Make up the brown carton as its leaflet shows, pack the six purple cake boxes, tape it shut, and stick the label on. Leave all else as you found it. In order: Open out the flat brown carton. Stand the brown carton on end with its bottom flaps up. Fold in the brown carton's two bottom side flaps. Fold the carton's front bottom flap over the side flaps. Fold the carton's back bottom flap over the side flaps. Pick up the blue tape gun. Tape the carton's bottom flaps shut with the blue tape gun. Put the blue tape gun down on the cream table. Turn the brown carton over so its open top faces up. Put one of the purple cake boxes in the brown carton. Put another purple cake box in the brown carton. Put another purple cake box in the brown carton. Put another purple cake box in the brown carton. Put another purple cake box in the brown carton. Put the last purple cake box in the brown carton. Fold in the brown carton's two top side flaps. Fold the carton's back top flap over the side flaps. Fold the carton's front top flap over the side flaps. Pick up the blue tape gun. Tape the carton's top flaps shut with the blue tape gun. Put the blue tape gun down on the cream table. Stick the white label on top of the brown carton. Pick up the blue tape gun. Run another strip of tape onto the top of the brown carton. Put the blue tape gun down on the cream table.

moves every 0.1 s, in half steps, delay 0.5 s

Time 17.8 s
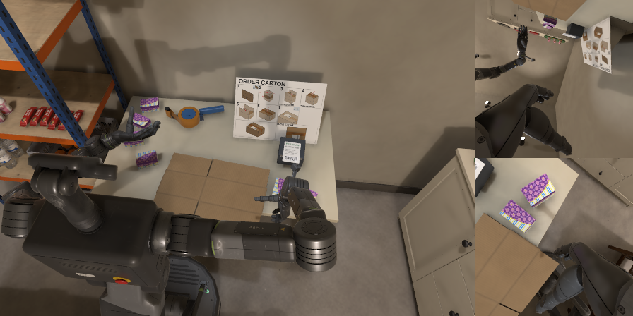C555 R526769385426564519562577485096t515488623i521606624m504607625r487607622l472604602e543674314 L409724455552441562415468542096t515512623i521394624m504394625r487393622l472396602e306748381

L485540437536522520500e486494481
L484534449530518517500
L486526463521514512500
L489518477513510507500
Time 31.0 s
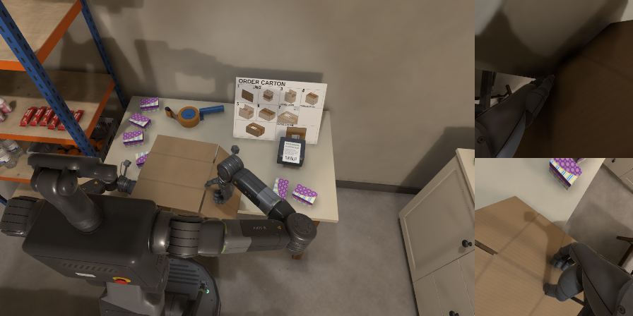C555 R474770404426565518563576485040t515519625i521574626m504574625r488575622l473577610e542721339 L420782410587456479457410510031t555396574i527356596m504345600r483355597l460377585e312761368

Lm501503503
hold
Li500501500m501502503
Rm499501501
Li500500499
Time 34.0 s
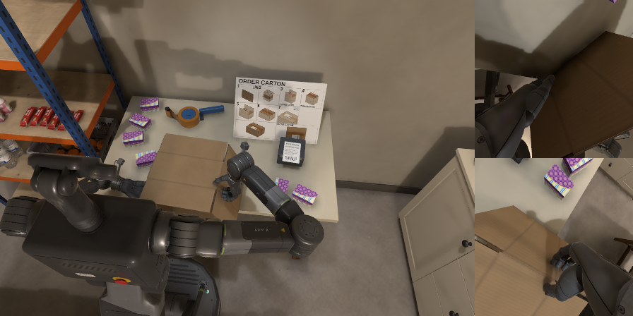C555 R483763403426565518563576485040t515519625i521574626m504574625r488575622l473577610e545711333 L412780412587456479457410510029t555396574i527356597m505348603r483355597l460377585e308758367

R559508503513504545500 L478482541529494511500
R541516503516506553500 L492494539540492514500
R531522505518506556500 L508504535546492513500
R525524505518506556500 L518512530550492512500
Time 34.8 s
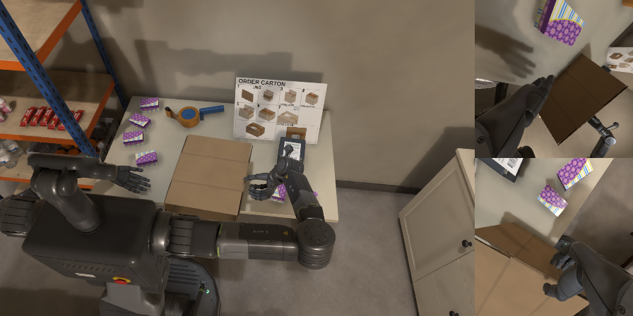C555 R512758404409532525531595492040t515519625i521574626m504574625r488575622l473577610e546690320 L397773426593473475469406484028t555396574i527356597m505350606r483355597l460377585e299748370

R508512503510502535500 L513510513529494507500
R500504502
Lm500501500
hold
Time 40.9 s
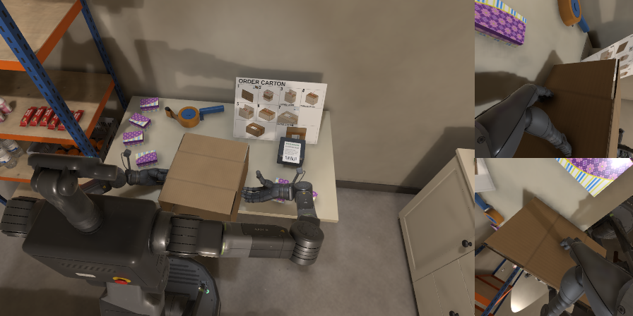C555 R509763410409468528470595509096t515464606i521630607m504630608r487631604l469625583e545713329 L429782426599501483489426433096t515512622i521394624m504393625r488393622l472395602e316761371

R489448562444518522500m499493505 L490438521440498507500m501502501
R489460560442518523500m498492505 L492448519438500507500
R488474558440520525500m498492505 L494456517438500507500m501502501
R488488556440520525500m498492505 L494466517438500505500
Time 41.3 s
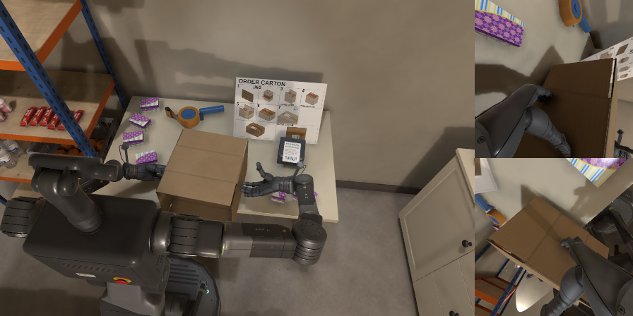C555 R508752416412470536467594498096t515464606i521630607m505636605r487631604l469625583e546709329 L428771428599501484491417445096t514514621i521394624m502392625r488393622l472395602e315758377

R488502552442520523500 L494478517438500505500
R486516550442522521500m498495503e489514548 L494488517436500505500m500503500
R485528546444522520500r497499501e487516546 L494498515438498505500
R485536542444522518500m498500499 L496506515442498505500t500501500
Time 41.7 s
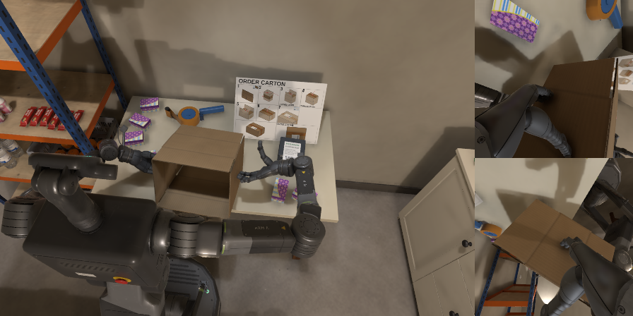C555 R508744429421479557454582465096t515464606i521630607m505632607r488631604l469625583e545711336 L425760434599501486499401484096t515514621i521394624m504393626r488393622l472395602e317751389

R484542538447522516500m500503497 L496512515448498504500
R484546536453520515500m500505497r495498503 L496516515452500503500m499502501
R482546532459518513500 L496520515456498501500t499500500
R481546528463516510500m500502499r494499502 L497520512462498500500
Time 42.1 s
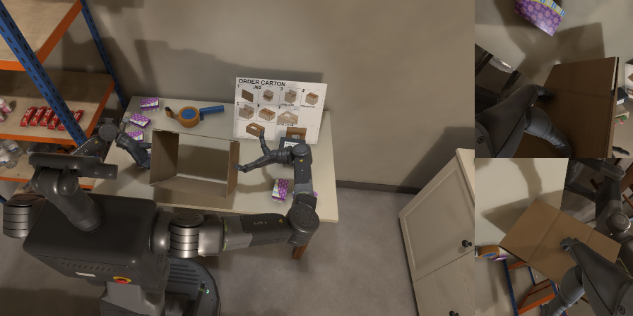C555 R508747439430498571440555442096t515464606i521630607m504626611r490632603l469625583e542715346 L421758438599501487505404529096t516515620i521394624m505393625r488393622l472395602e322747396

R484538518475514507500r494501501 L503520506474500501500
R487532508484512504500r494503499 L508516499486500500500m498501501
R488522503r494505498 L509512495t498499500
R488514501r495507497 L511508493
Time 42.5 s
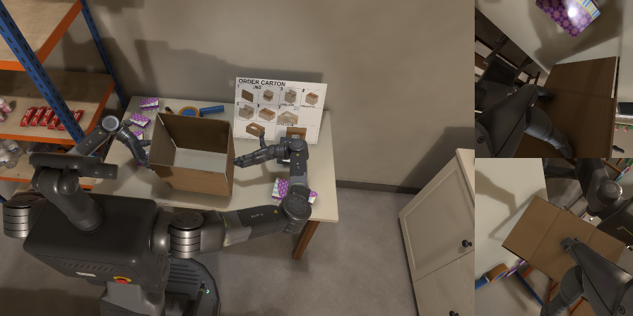C555 R508755446436516575430529434096t515464606i521630607m504628609r490630604l469625583e539719354 L419761442599501488508419558096t516516620i521394624m505394625r488393622l472395602e326746400

Rr496508496 L511502495500500498500m499500501
R486504504r497509495
Rr498509495 Lm501498501
Rr499509495 Lt502498502m501497501
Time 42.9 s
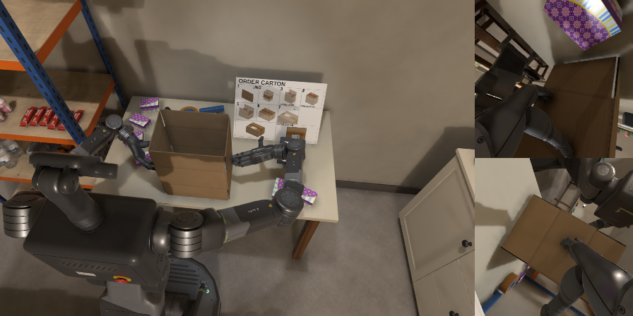C555 R507764449439528574425512435096t515464606i521630607m504630608r488626607l469625583e535722360 L417767445599501489509433573096t516516620i521394624m504394625r488393622l472395602e331745401

Rr499508495 Lt503498502
Rr499506496 Lm502496501
Rr499505497 Lt504498501
Rr499503499 Lm502495500
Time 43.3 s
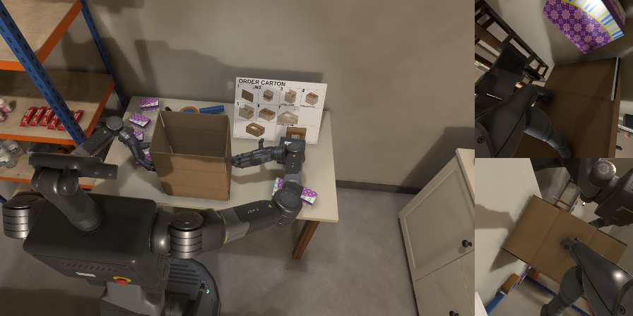C555 R507766449439528575425510435096t515464606i521630607m504630608r485628606l469625583e535723361 L417768444599501489509433574096t512518619i521394624m502396625r488393622l472395602e331746401

Rr499501500 Lt504498501m502495500
R494500505500506496500r499499501 L506498497t503489504i500510501m501502499r500505500l500504502
R514498502498508496500r498498502 L492496499504500498500t502482505i500515501m501509499r500511500l501508504
R532482498488512499500r498498502 L476492501506500497500t502482505i500515501m500511500r500511500l501508504
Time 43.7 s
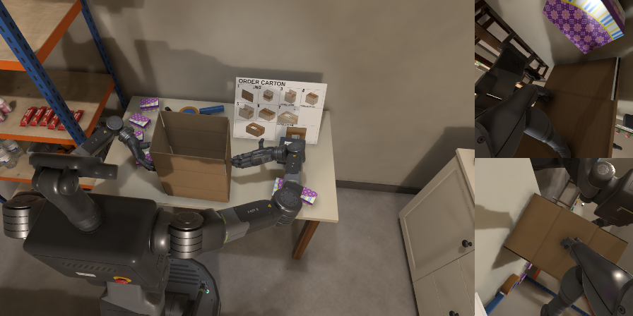C555 R507766449439528574425510435096t515464606i521630607m504630608r486634602l469625583e534723361 L417768444599501489509433574096t512518619i521394624m503396626r488393622l472395602e331746401

R539454488468516504500r500498502 L464482502512498497500t500487503i500513500m500512500r500511500
R530428482449518510500r501497502 L460472502518498496500t500492501i500513500m500512500r500512500l500505502
R516412480435522513500 L460458502526500497500t500497499i500512500m500512500r500511500l500507503
R508408483431524516500r501499500 L464448500530502497500t500498498i500512500m500512500r500512500l500509502
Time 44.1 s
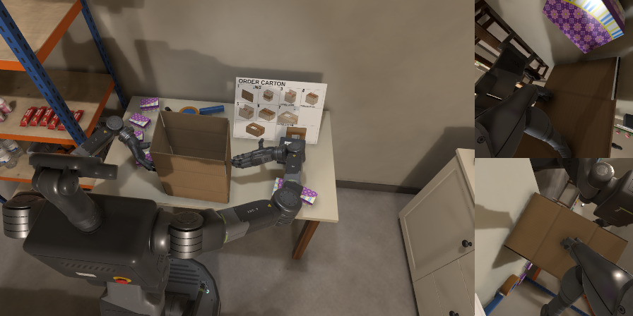C555 R508766449438528574426510434096t515464606i521630607m504630608r488635602l469625583e534723362 L417768444599501488509433574096t514515620i521401625m504395625r488396622l472398603e331746401

R506406485430524518500 L470438499536500496500t500493499i500510500m500512500r500512500l500513501
R504406485428522518500 L475434497538500496500t500490500i500505500m500512500r500512500l500513500
R500408486428520518500 L481428494538502498500t500489500i500503500m500505500r500505500l500512500
R485414490434516522500 L489428489538502500500t500489500m500505500r500505500l500506500
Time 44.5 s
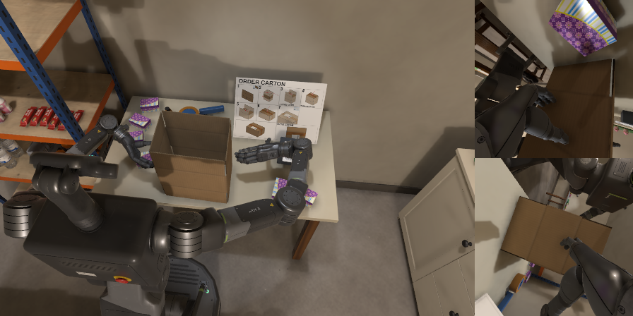C555 R514759448444542572420494441096t515464606i521630607m504630608r487632604l469625583e537718360 L411765445599500489507427568068t515496626i521417625m504410625r488410622l473405607e326745400

R459424497445510526500 L498428482536502500500t500490500m500503500l500505500
R434432501455502531500 L503428477534502500500t501489498i499507499m500506499e482484498
R418444505466496534500 L507428475534502502500t500499500i499500500m500501500e488484501
R408450508472494537500 L507428475534500502500t500497500i500501500m500501500
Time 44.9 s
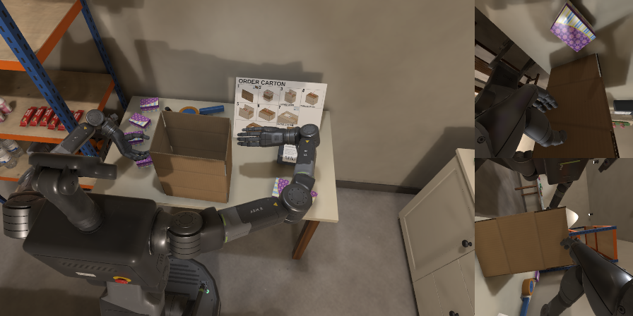C555 R516738443448570549415456471096t515464606i521630607m504630608r487631604l469625583e540707358 L404752445599501489506411545045t515488625i521429625m504427625r488427622l473422609e314740397

R408454508474494537500 L509428475532502502500t499501501i500497501m500499501
R424462507477494531500e490508517 L506442479526502501500m500499500
R460478503 L503470488
L500490496504500500500
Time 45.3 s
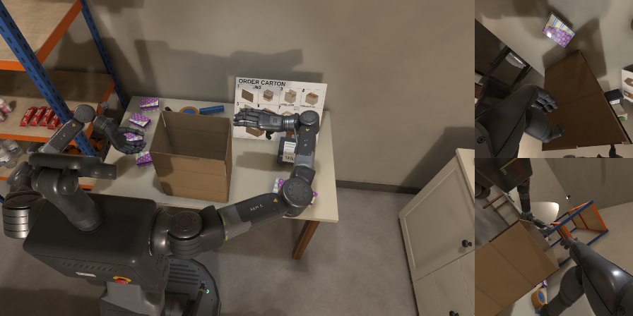C555 R509725442438574526423437495096t515464606i521630607m504630608r487631604l469625583e539705361 L404739442599504488507403524030t515477624i521432625m504431625r488430622l472428609e311737397

R500498498500500502500
hold
hold
hold
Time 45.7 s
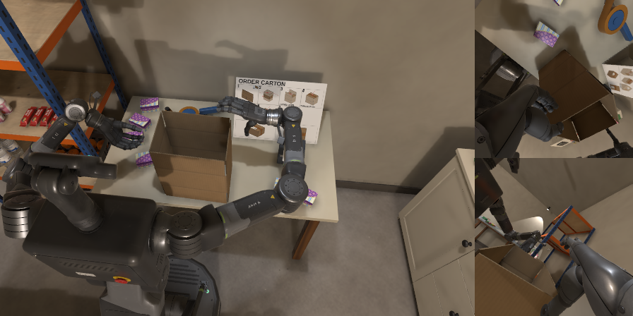C555 R490715443419558509442419507096t515464606i521630607m504630608r487631604l469625583e537707365 L406725438599509489509400500030t515476625i521431626m504431625r488430622l472428609e308732398

hold
R495498494 L497498494
hold
hold
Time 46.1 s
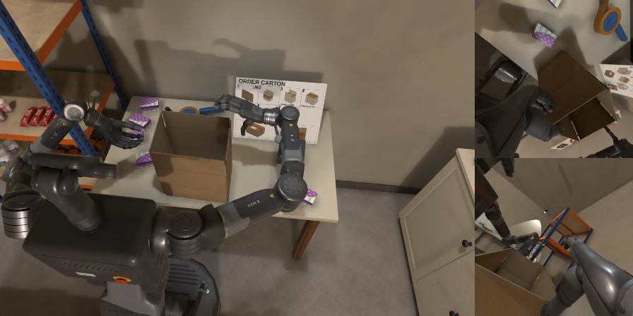C555 R489714444419557509443418507096t515464606i521630607m504630608r487631604l469625583e537707365 L407724438599509489509400499030t515476625i521431626m504430625r488430622l472428609e309732398

hold
R479504496502502500500 L514506498500502500500
R459512495502504500500 L532516498500504500500
R451516493500506500500 L542520497500504500500
R451516495500506498500 L542518497500504500500
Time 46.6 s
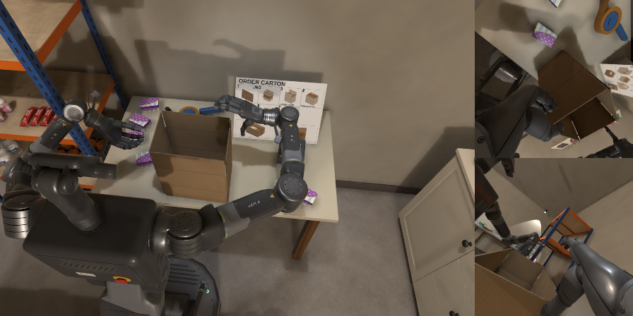C555 R489715443419557509443418507096t515464606i521630607m504630608r487631604l469625583e537707365 L407724437599509489509400499030t515476625i521431626m504430625r488430622l472428609e308732398

R452510499501504492500 L540510494503502508500
R450508502498500484500 L540504494504500516500
R450506504498500480500 L539504492502500518500
R448510506498500480500 L539508492502500518500i501499500
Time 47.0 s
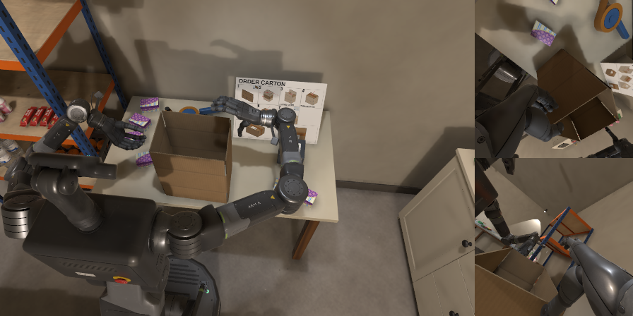C555 R484716443419557511443418507096t515464606i521630607m504630608r487631604l469625583e538709363 L411727437599509487509400499030t515476625i521431626m504430625r488430622l472428609e312734400

R448514506498500480500 L537512492502500518500i501497500
R448518504498500480500 L535518492502500518500
R450524504498500480500 L533522492502500520500i500494501
R452528503498500480500 L529524491502500520500
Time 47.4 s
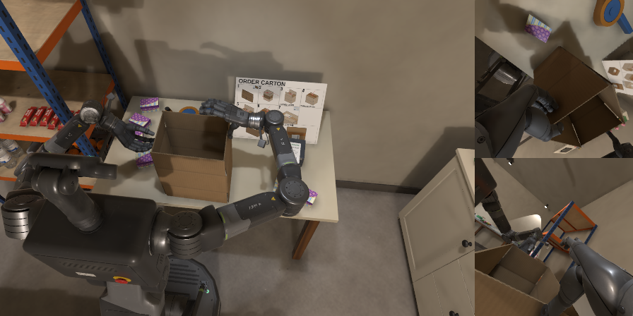C555 R476719443423562512438422509096t515464606i521630607m504630608r487631604l469625583e538708363 L419729436598514486514401498030t515476625i521432626m504430625r488430622l472428609e318733404

R454532505498500480500t501501501 L525526491502500520500i500491502
R456536505496500480500 L521530494502500518500i500491502
R460540503496500482500 L517532494502500518500i500490502
R462544502498500482500 L511534495502500520500i500490501
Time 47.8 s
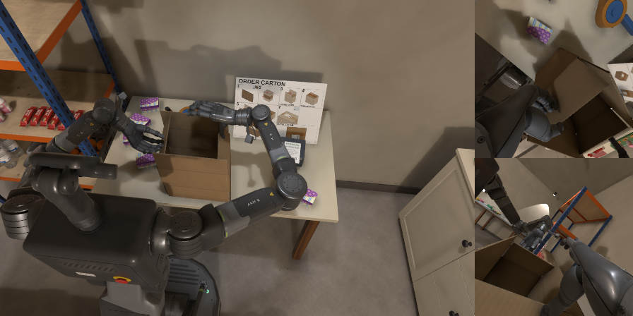C555 R466723445433574510427432511096t515463606i521630607m504630608r487631604l469625583e536706366 L426732436595527486527404496028t515476625i521435624m504430625r488430622l472428609e325730410

R466548502498500482500 L510534497502500520500i500491501m500496502
R472548501496500482500t502501502 L508532497502500518500m500494503
R476552499496500480500 L502522498502500518500m500492503
R482550500496502480500t504501502 L500516498500500518500m500490503
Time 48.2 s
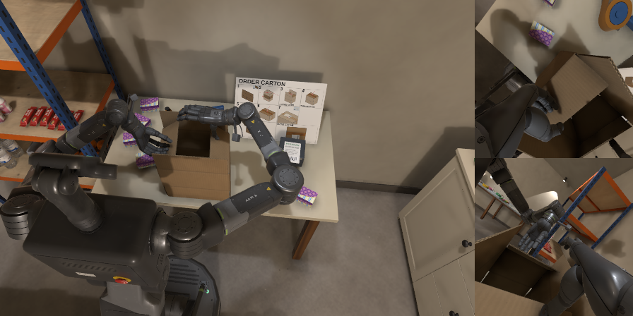C555 R459730446446584509417445512096t515463605i521630607m504630608r487631604l469625583e534704371 L432737435591540487540409494028t515476625i521434625m504432624r488430622l472428609e333727413

R486544500495502476500 L500514500499500512500m500488503
R490534499495500472500t503501501e483472524 Lm499489503
R490526499497500470500 L494504499i501499500m500489502
R490522499497502470500t503501500 Li501501500m500489502
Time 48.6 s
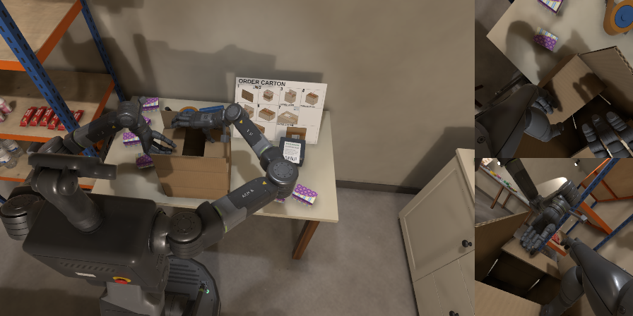C555 R452741447460591506409460513096t513463606i521630607m504630608r487631604l469625583e530702377 L434743434583554488554416491026t515476625i521431625m504438623r488431622l472428609e339724416

R494520497497502472500 Li500504500
R498516498497500476500 Li499505500
R498510498498500486500 Lm500489502
Lm500489501
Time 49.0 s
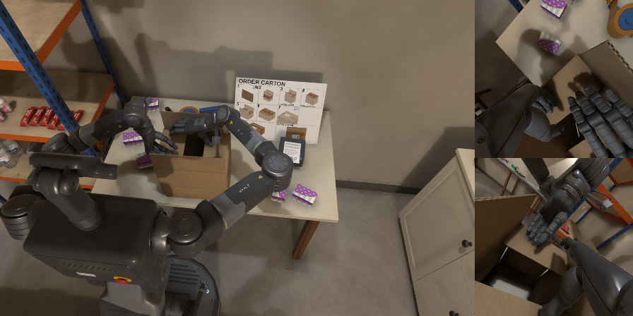C555 R451749447478598503403478514096t515464607i521630607m504630608r487631604l469625583e526697382 L434745434579560488560420491032t515476625i521425626m504433626r488430622l472428609e342722417

hold
R500498498
Rt501500500 L492496499
L486458498499498494500m500489502
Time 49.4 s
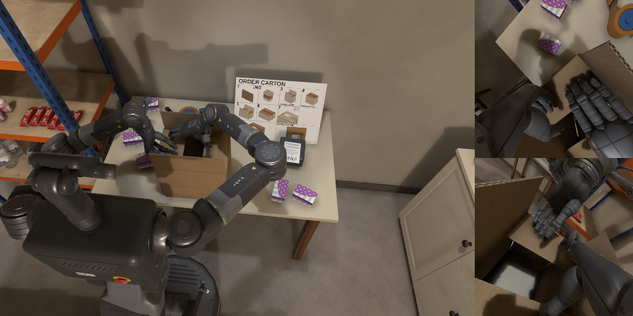C555 R451753447496600501401496515096t516464606i521630607m504630608r487631604l469625583e523693386 L434745434579560488559420491031t515476625i521428626m504432626r488430622l472428609e342722417

Rt500499500 L479414496498496486500
L477388495498496484500m500501500e475452509
L479384490498494484500m500508499e475438511
L494392479500482482500m500508499
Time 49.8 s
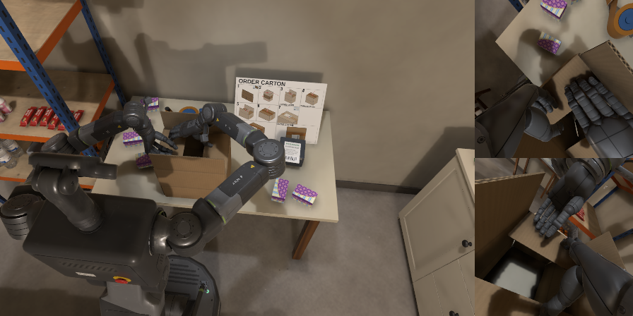C555 R451754447499600501401499515096t516465606i521630607m504630608r487631604l469625583e522692386 L434745434579560488559420491030t515476625i521430626m504432625r488430622l472428609e342722417

L508410467502468480500m500506499
Rt499500500 L529442450502454480500
L544472441504442481500
L553488436504436483500
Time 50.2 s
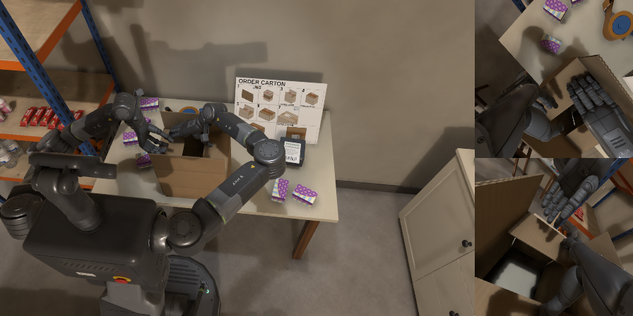C555 R451753447498600501401498515096t516464606i521630607m504631608r487631604l469625583e523692386 L431730434583554490554416493035t515476625i521430626m504422627r488430622l472428609e338717418

L552494440502440484500e568474512
Rm500498502 L543514453501452488500e557466508
L527530469501466492500e533470504
R498506498500496500500 L510530485e510480501
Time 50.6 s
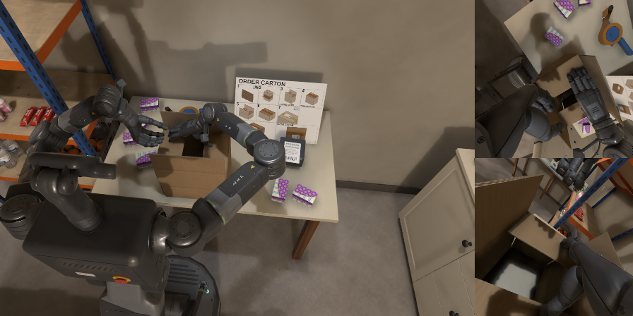C555 R451753447498600501401497515096t516463606i521630607m504631607r487631604l469625583e523693386 L434711427590541514541409505030t515476625i521430626m504431625r488430622l472428609e340708420

R498508498500492500500 L499524494500494498500e496492500
Rm501497502 L497512506498500500500e494496499
R498508498t498501500 L497506512496500502500
R498508496498498500500m502497502 L500502516496500504500
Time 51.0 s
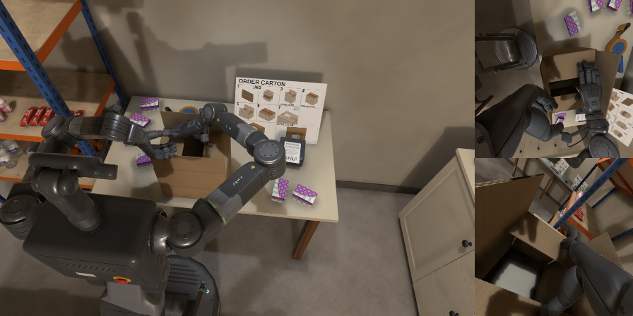C555 R451753447497600501401497515096t515463606i521630607m504632607r487631604l469625583e523693386 L443711418582533547529405515030t515476625i521430626m504431625r488430622l472428609e350703422

R500510496m503497503 L502502518496500504500
Rt498501501 L502502518496502504500m500499500
R500510496500498500500 L502502520498500504500
Rt498501501 L502504522498500504500m500497501
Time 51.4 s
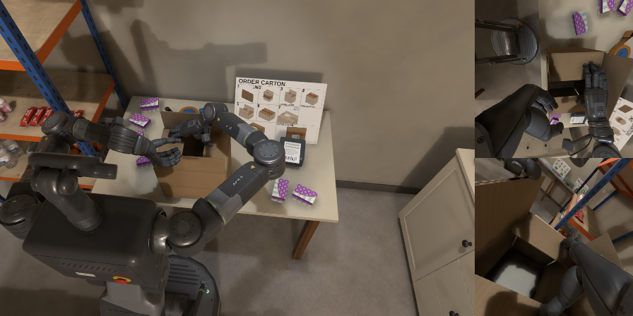C555 R451753447497600501401496512096t516463606i521630607m502631607r487631604l469625583e522693386 L445716417579531553526405517030t515476625i521430626m504431625r488430622l472428609e350701422

R498510496m503496503 L502506522496500504500
R498510498500496500500 L503508524496500504500m500496501
R500512498 L503510526497500506500m500495501
R500512496498498500500m503495502 L503514526497500506500m500494501
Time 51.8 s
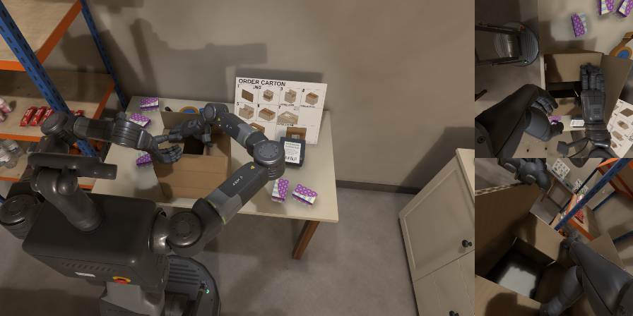C555 R451754447496600501401495512096t515464606i521630607m503631608r487631604l469625583e523694386 L446717421578536552529407520029t515476625i521430626m504433625r488430622l472428609e350700422

R500512496498498500500m504495502 L503516528497500506500m500493502
R500512496500498500500t500501501 L503520530497500506500m501491502
R500512498500498500500 L503522530497500506500
R500514496500498502500m503494503 L503524530497500508500m501489503
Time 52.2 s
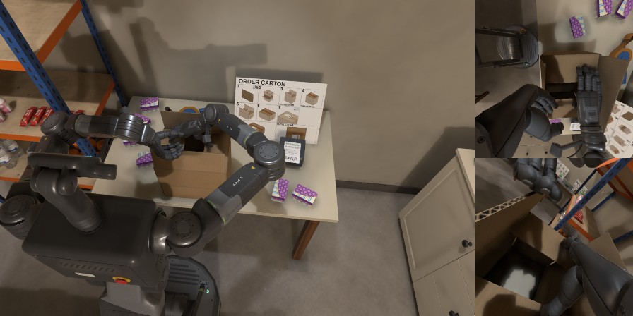C555 R451754447494600502401494512096t514463606i521630607m503631608r487631604l469625583e523695386 L446718425577539551532408522029t515476625i521430626m504434625r488430622l472428609e351700422

Rt500501501 L503528528497500508500m500488503
Rt500501501m502493504 L503536524495500509500m500487503
L502542516495500509500
R498504498498498496500m500492504 L500546504495500509500m499486503
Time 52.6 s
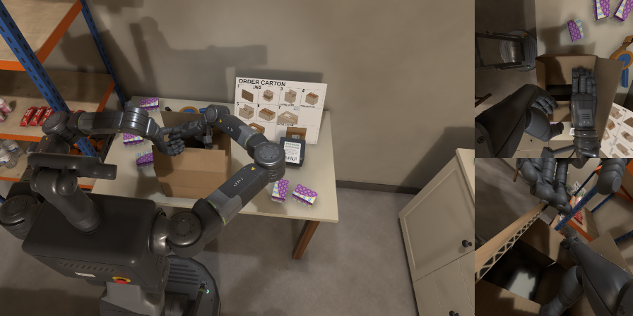C555 R451755447493600502401492512096t514463606i521630607m504632607r487631604l469625583e523696385 L447720431574545549537411526028t515476625i521430626m504435624r488430622l472428609e352700422

R498500500499498494500 L499548492495500509500m499485503
R498496500499498492500m498493504 L499546490495500509500m499488502
R500496498 L499544488495500509500m499491501
R500496498499500494500m498494504 L499540490495500509500i500499500
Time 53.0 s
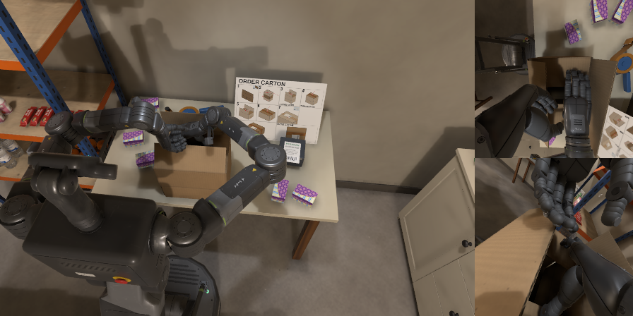C555 R451756447491600502401491512096t516463606i521630607m507632607r487631604l469625583e524697385 L448726437572551548542414529028t515476625i521430626m505435625r488430622l472428609e354702422

R500496498499500494500 L500534498495500509500m499494501
L500522500m499494501
Rm498495503 Lm500495501
hold
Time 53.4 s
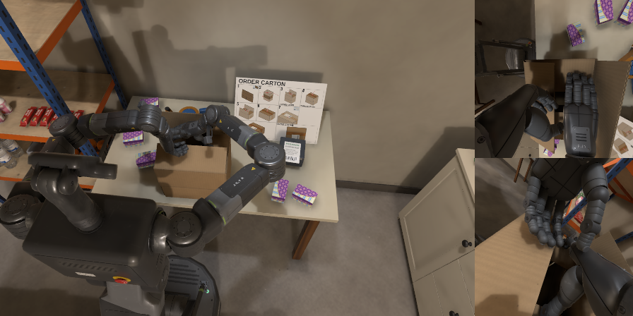C555 R450755447494600501401494511096t515463606i521630607m506630608r487631604l469625583e523695386 L448735437568557546547418532031t515476625i521432626m504427626r488430622l472428609e356705422

Lm500496501
R502496500m498496502 L497500492m500497501
R504458502 L495490472504508496500m500497500
R504416504500500502500 L492478451505514491500
